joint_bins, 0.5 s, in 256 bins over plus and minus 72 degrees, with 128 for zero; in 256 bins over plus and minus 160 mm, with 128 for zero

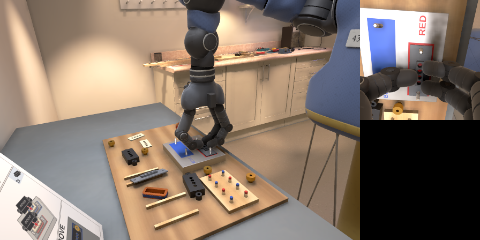R joints 120 36 -122 138 -64 6 3, 523 -154 36, 1 0 -100, -100 -7 -1, 4, tips 0 -14 159, 15 12 160, -15 12 160. Torso joints 607. Camera 749 333 319, -30 -89 -36, -94 34 -6

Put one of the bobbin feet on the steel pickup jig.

128 128 128 128 128 128 128 18 128 122 130 128 133 129 128 133 129 128
